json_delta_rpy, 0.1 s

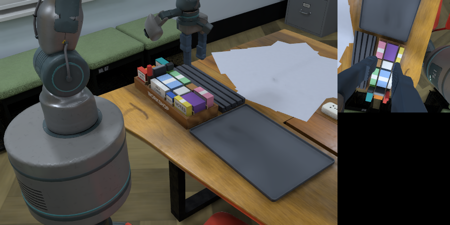R 404 -170 992, 1 0 -100, -93 36 0, 39. Base. Camera -513 -756 1556, 66 48 -58, 57 -82 -3

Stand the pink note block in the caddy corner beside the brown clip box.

{"arm": {"position": {"x": -1.1, "y": 1.1, "z": 0.2}, "rotation": {"roll": 0.2, "pitch": -0.1, "yaw": 0.0}, "grip": 0.88}}
